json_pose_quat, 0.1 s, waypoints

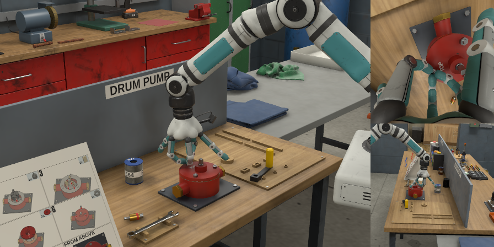R 633 15 922, -8 -3 -100, 1 100 -3, 8, tips 0 -11 134, 111 -36 131, 8 10 135, -7 11 134, -112 -37 129. Base. Camera -1 1384 1613, 40 -85 -35, -91 -42 -1
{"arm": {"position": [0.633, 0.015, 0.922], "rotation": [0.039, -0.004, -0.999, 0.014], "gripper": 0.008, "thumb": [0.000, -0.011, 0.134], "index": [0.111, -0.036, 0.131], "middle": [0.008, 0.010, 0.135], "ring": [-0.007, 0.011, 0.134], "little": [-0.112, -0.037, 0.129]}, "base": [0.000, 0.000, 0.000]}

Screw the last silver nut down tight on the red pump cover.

{"arm": {"position": [0.633, 0.015, 0.920], "rotation": [0.043, -0.240, -0.970, 0.005], "gripper": 0.000, "thumb": [0.000, -0.008, 0.130], "index": [0.109, -0.036, 0.132], "middle": [0.004, 0.006, 0.130], "ring": [-0.005, 0.007, 0.130], "little": [-0.108, -0.035, 0.134]}}
